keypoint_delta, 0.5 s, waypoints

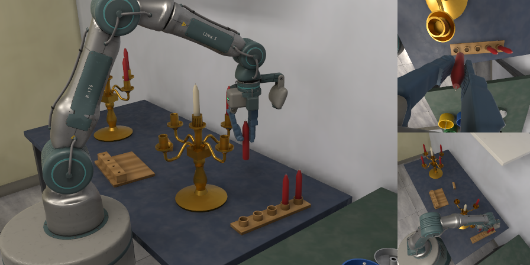R 122 552 1266, 0 100 2, 98 -1 18, 19. Base. Camera 841, -2 39 92, 100 5 0

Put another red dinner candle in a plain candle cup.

R438414514516499508479500501 B500500500
